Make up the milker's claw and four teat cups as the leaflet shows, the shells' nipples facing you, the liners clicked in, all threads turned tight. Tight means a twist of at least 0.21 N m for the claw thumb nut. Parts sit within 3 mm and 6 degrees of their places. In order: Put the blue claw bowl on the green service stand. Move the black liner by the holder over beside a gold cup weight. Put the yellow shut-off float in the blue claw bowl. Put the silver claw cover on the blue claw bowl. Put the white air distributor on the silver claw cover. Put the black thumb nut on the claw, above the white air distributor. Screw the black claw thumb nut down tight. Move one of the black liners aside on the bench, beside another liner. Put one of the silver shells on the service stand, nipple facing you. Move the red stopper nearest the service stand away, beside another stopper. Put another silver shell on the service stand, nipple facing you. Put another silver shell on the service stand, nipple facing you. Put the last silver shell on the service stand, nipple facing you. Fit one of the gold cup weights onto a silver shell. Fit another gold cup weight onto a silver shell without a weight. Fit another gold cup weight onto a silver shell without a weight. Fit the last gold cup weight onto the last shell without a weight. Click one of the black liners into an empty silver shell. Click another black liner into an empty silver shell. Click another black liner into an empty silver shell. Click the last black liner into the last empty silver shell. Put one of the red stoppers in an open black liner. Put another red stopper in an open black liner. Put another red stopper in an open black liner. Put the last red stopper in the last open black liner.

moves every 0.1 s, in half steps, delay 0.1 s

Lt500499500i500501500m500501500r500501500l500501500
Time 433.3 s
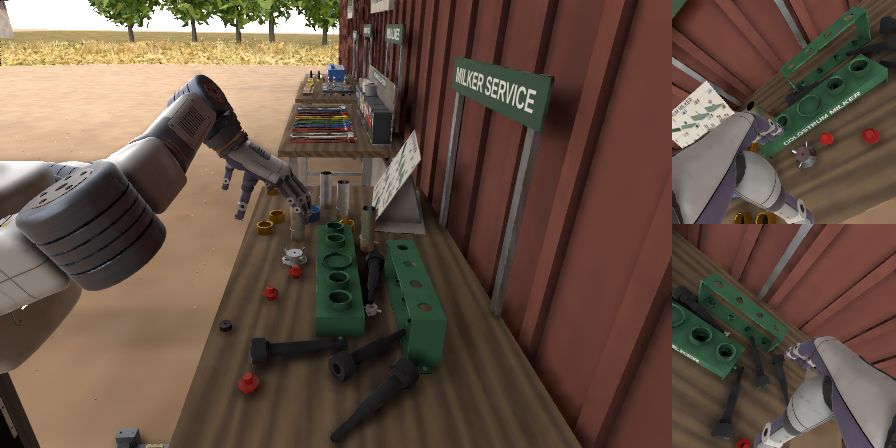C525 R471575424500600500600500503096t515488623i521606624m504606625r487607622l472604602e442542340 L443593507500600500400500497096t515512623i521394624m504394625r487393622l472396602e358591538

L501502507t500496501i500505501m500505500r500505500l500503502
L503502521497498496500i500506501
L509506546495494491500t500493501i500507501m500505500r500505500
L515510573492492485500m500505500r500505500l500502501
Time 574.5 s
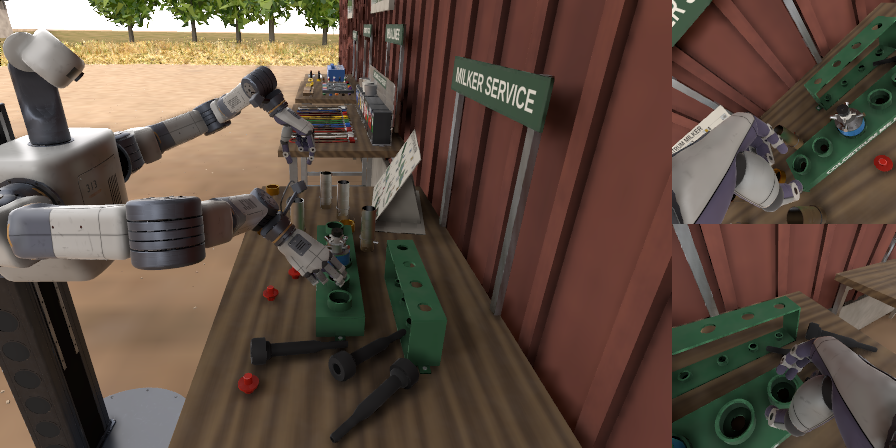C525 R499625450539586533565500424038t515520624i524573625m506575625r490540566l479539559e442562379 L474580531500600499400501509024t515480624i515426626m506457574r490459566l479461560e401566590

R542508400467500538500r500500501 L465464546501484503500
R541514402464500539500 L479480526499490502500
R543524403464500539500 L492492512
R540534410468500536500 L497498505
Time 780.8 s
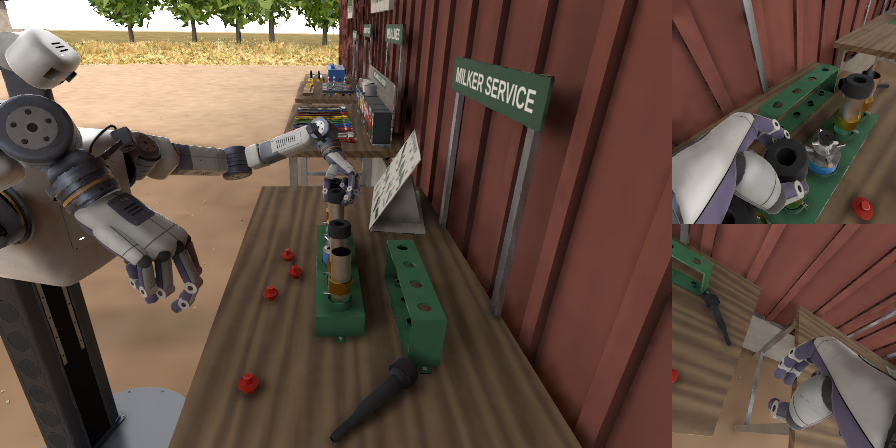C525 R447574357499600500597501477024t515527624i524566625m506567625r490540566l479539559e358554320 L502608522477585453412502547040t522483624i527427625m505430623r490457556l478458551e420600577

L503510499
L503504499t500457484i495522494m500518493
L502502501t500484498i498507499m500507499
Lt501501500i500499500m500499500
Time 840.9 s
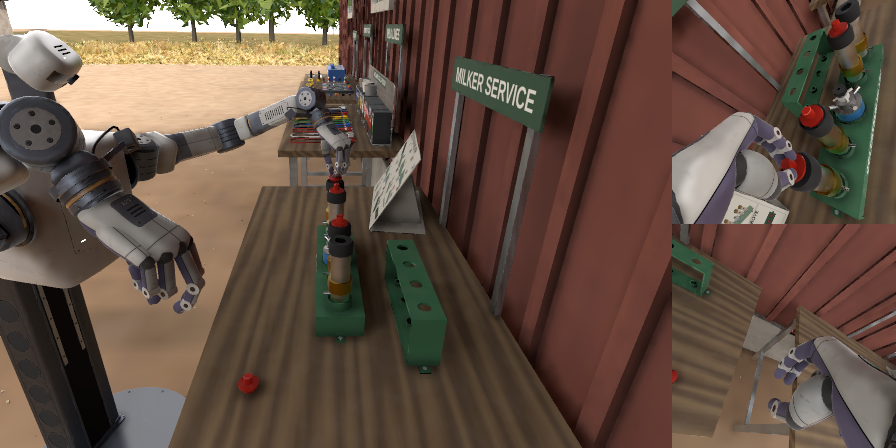C525 R447574358499600500597501477024t515527624i524566625m506567625r490540566l479539559e359554321 L500595544504600499428503569006t514464624i524444625m507443625r490457556l478458551e413580587

L502530501
L502534501
L502536501t504473488i497512495
L502536501
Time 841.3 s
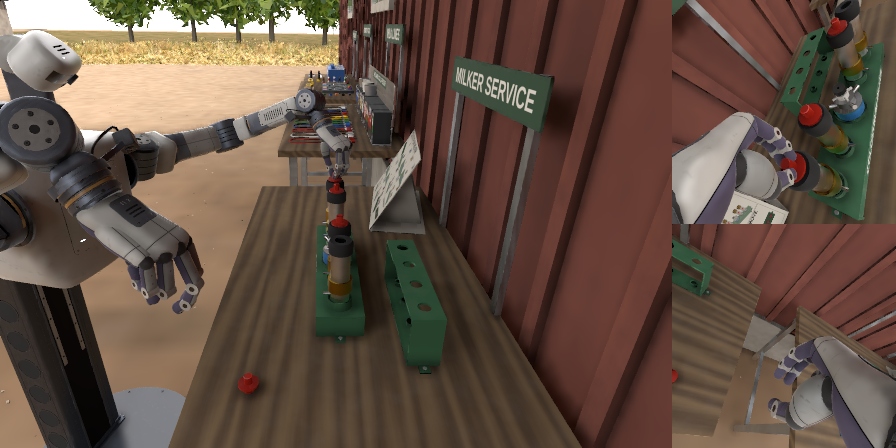C525 R447574357499600500597501477024t515527624i524566625m506567625r490540566l479539559e359554321 L500596544504600499428504569006t514464624i524444625m507442625r490457556l478458551e412580587

L502536501
L503538499
L503542499
L504544500
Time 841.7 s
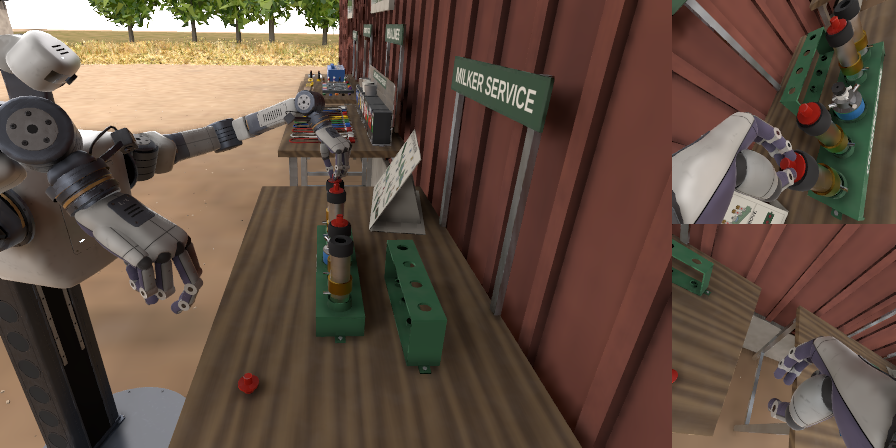C525 R447574357499600500597501477024t515527624i524566625m506567625r490540566l479539559e359554321 L500597543505600499428504569006t514464623i524444625m507442625r490457556l478458551e411580587

hold
hold
L504536500
L504528500
L504516500
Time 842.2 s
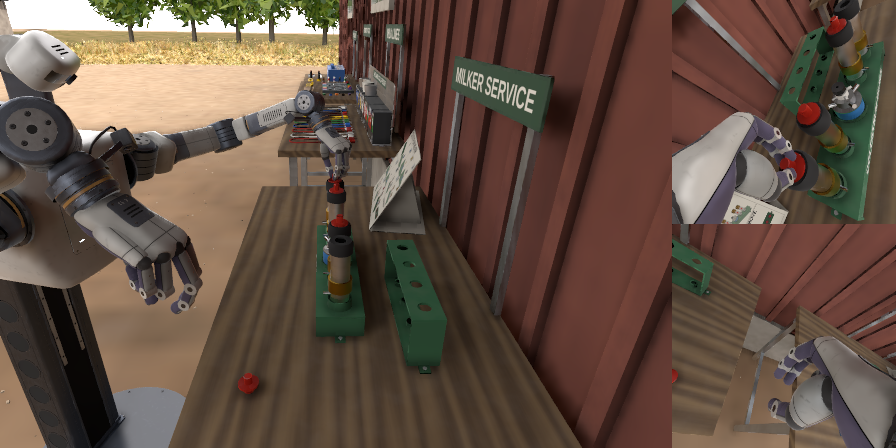C525 R447574357499600500597501477024t515527624i524566625m506567625r490540566l479539559e359554321 L500597543505600499428504569006t514464623i524444625m507442625r490457556l478458551e411580587

L504504502t503480492i498509496m499511495
L502498501t501493498i499503499m499504499
L503496499t500501500i500499500m500499500
L501494498t500503500i500497500m500497500
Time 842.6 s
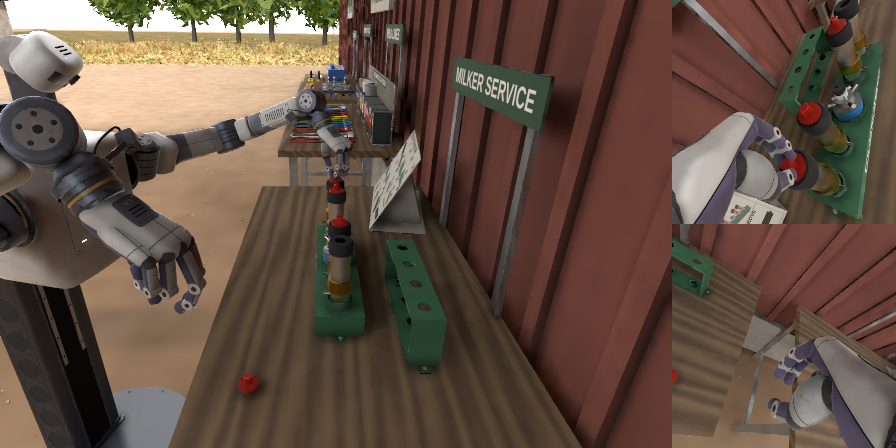C525 R448574358499600499597501477024t515527624i524566625m506567625r490540566l479539559e359554321 L500597544503600499428502569008t514465624i524443625m506442625r490457556l478458551e412581587

L500494500t500504500i500495500m501495500
Lt500507500i500492500m500491499r500501502l500501501
Lt501507500m500494500r500502506l500502505
Lt501504500r500501504l500501504
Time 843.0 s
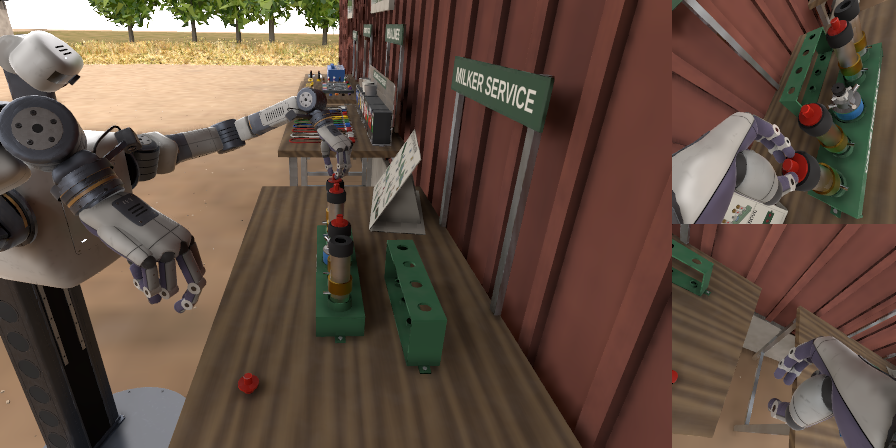C525 R448574358499600499597501477024t515527624i524566625m506567625r490540566l479539559e359554321 L500596544503600500428502569021t514471624i524436625m507435625r490458557l478459552e413580586

Lr500501503l500501503
Lr500500502l500500502
hold
Lr500500502l501500502
R501506503t500498500i500502500m500502500 L500496500r500500502
R502514510500496500500 L500486500r500500502l501500502
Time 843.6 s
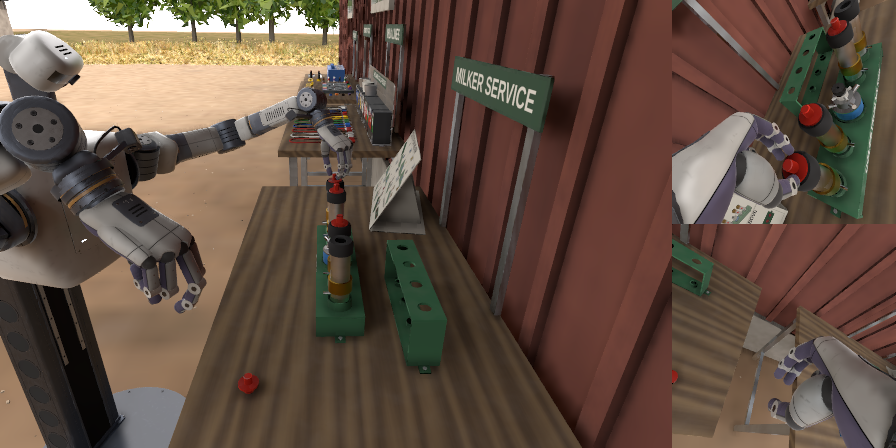C525 R448574358499600499597501477024t515527624i524566625m506567625r490540566l479539559e359554321 L500596544502600500428502569025t515474624i524434625m507433625r490459563l478460557e413580586

R506530520500492500500 L501464498r500500502
R511550534500488500500 L499442497
R514570546500482500500 L490436478499492502500r500501501
R516582556500478500500 L475446444499478502500r500501501e511484496
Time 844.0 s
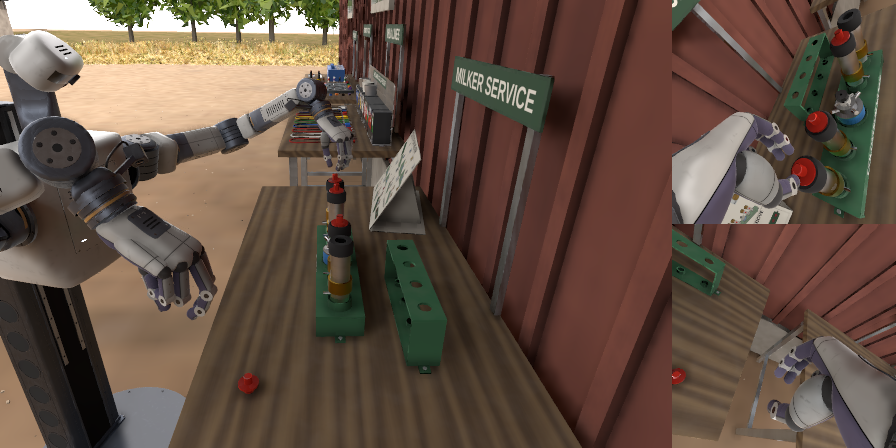C525 R449582363499600499599501484028t515525625i524568625m506569625r490540566l479539559e360556320 L500587543503600499427502569025t515474624i524434625m507433625r490459565l479460559e415580585

R516586560500478500500 L463462419501466503500l500501501
R515588562500478500500 L456470409502462501500
R517588563501478498500e535512505 L457472407499462502500
R517590563503476499500e538510509 L458474405499462502500
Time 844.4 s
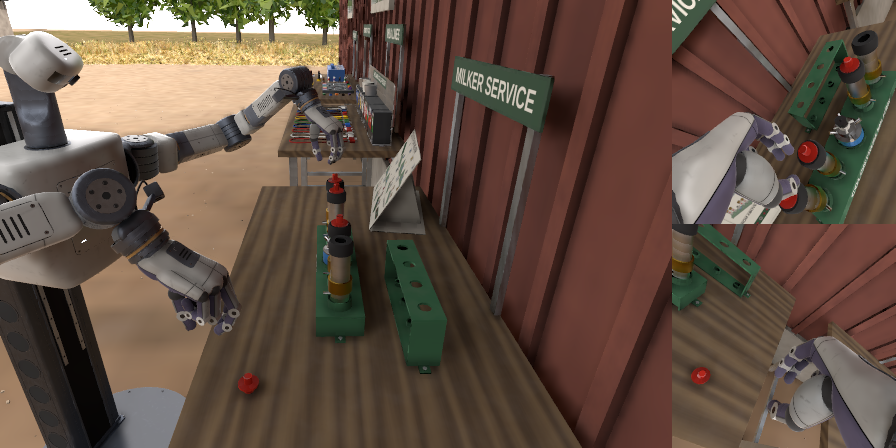C525 R452599375499600499600501499028t515525625i524568625m506569625r490540566l479539559e365559321 L493579527502600500414501551025t515474624i524434625m507433625r490460566l479461560e418577583

R518590561502478501500e546516510 L461476413499464502500
R518588561500478500500e549522509 L465480424499468502500
R517588563501478498500e553526514 L472482441497474501500
R517590563501476498500e554526516 L482488458499484502500
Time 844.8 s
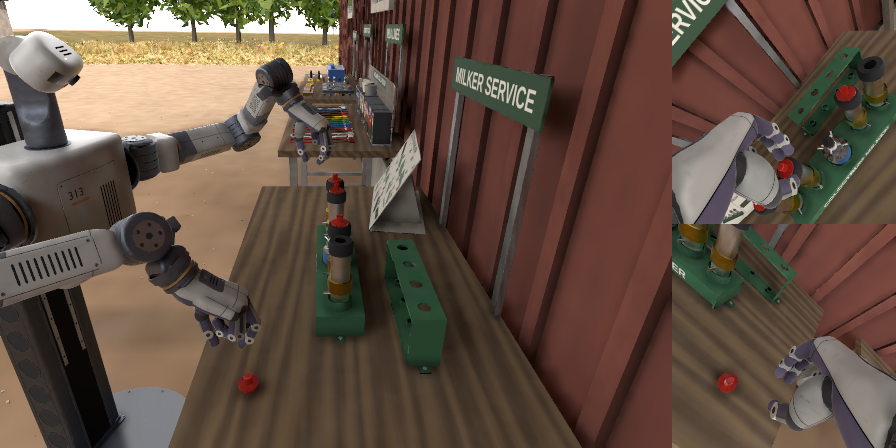C525 R456617388499600499599501515028t515525625i524568625m506569625r490540566l479539559e374562323 L485575510501600500404501529025t515474624i524433625m507433625r490460566l479461560e427575577

R514586555500480500500 L490494478499490502500
R512578541500486500500
R506564525501492498500 L498500499500500500500
R502546510501496498500
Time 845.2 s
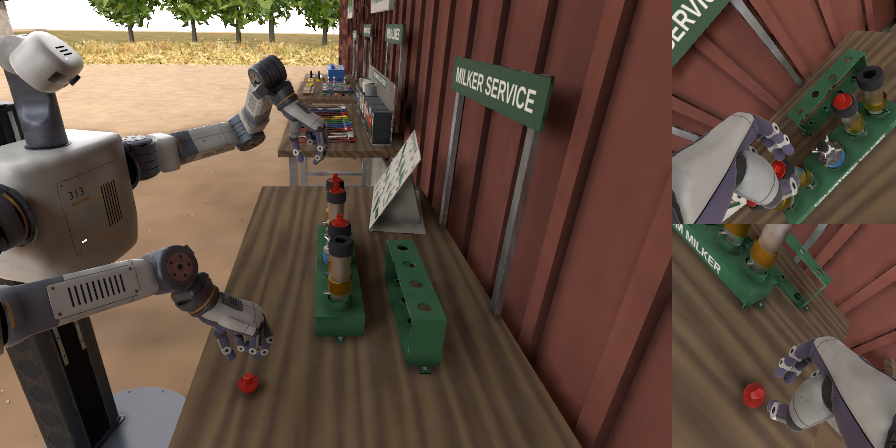C525 R459634398499600499596502528028t515525625i524568625m506569625r490540566l479539559e385568326 L483574506500600500403500522025t515474624i524433625m507433625r490460566l479461560e431573574

R499526502 L498500499
R500510500
hold
hold
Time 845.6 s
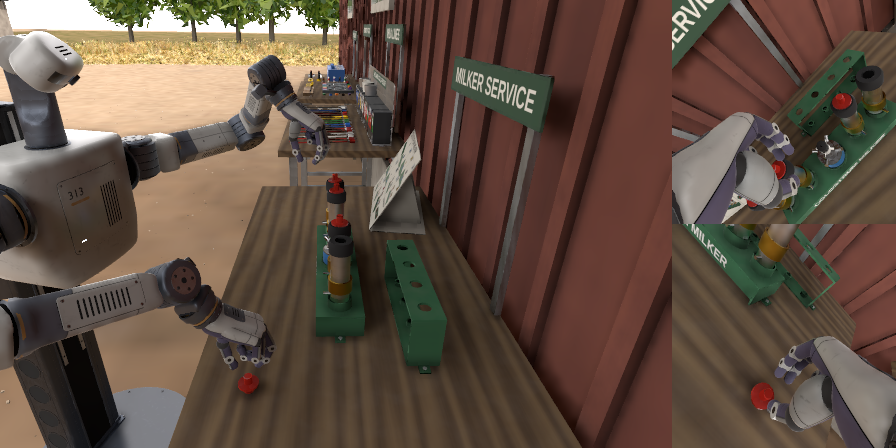C525 R459639399499600499596501529028t515525625i524568625m506569625r490540566l479539559e387571327 L483574506500600500403500523025t515474624i524433625m507433625r490460566l479461560e431573574

R500512500
R501524498502500501500
R501534498
R501538498501500498500
R500536500
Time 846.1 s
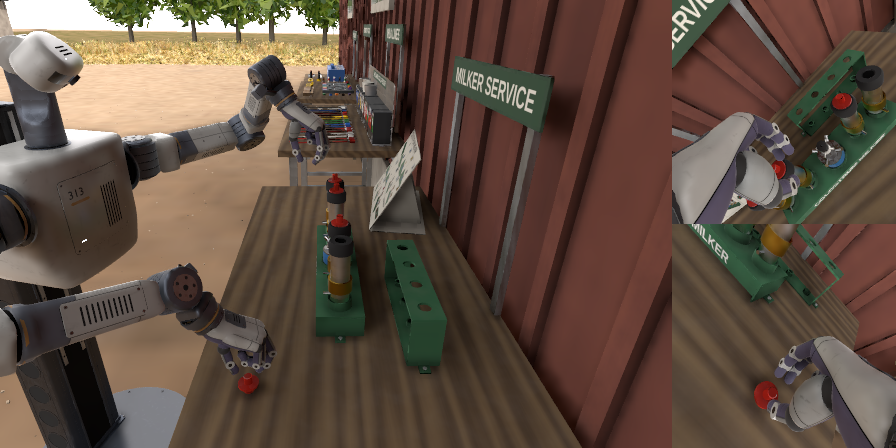C525 R459643398499600500596501529028t515525625i524568625m506569625r490540566l479539559e387573327 L483574506500600500403500523025t515474624i524433625m507433625r490460566l479461560e431573574

R500528500
hold
hold
R500500500
